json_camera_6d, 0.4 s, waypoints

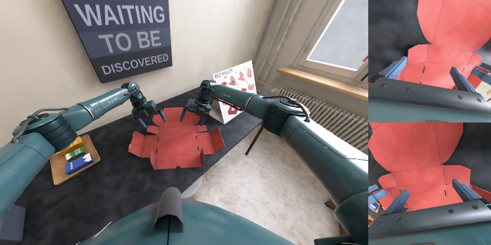R 41 -7 674, -33 72 62, 94 19 28, 110. L -161 2 664, 33 69 65, 94 -30 -17, 110. Base. Camera 520, 0 -74 -67
{"right": {"position": [0.041, -0.007, 0.674], "rotation": [-0.084, -0.672, 0.736, 0.941, 0.189, 0.280], "gripper": 0.110}, "left": {"position": [-0.161, 0.002, 0.664], "rotation": [-0.076, -0.666, 0.742, 0.940, -0.295, -0.169], "gripper": 0.110}, "base": [0.000, 0.000, 0.000]}

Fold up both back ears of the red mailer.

{"right": {"position": [0.088, 0.016, 0.696], "rotation": [-0.068, -0.677, 0.733, 0.996, -0.002, 0.091], "gripper": 0.110}, "left": {"position": [-0.173, 0.025, 0.686], "rotation": [-0.053, -0.667, 0.743, 0.997, -0.083, -0.003], "gripper": 0.110}, "base": [0.000, 0.000, 0.000]}
